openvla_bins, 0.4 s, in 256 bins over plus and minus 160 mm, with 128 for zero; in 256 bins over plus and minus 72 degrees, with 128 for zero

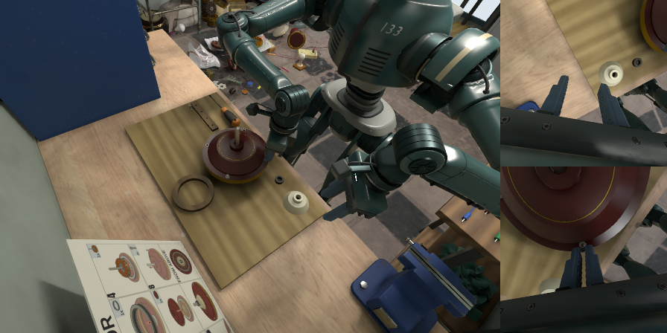R 56 -33 749, -18 54 82, 23 -79 57, 7. L 165 80 546, -40 50 77, 7 -82 57, 44. Base. Camera 667, 8 -57 -82

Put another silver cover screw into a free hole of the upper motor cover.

128 130 131 128 128 128 10 128 128 128 128 128 128 102 128 128 128
